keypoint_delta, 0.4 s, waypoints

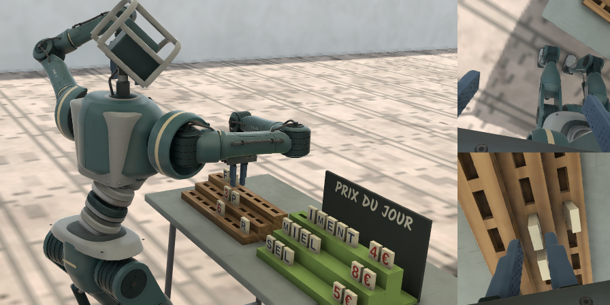R 61 714 1908, 0 100 0, -86 -1 -51, 25. L -327 412 2051, 0 100 1, 75 0 -66, 110. Base. Camera 846, 1 31 95, 100 -4 0

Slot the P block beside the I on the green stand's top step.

R495543504501501502501501502 L500500500 B500500500
